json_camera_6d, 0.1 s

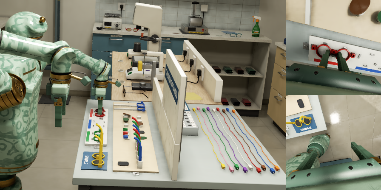R -271 73 1566, -6 96 28, 6 28 -96, 110. L -209 75 2321, -6 96 28, 6 28 -96, 26. Base. Camera 751, 6 -96 -28
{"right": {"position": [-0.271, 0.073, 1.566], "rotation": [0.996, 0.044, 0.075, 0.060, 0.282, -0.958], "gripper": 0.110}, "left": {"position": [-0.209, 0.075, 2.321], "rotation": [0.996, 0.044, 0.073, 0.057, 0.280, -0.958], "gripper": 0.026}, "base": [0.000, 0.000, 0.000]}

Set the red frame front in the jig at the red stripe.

{"right": {"position": [-0.271, 0.073, 1.566], "rotation": [0.996, 0.043, 0.075, 0.060, 0.282, -0.958], "gripper": 0.110}, "left": {"position": [-0.210, 0.076, 2.321], "rotation": [0.996, 0.043, 0.073, 0.058, 0.278, -0.959], "gripper": 0.041}, "base": [0.000, 0.000, 0.000]}
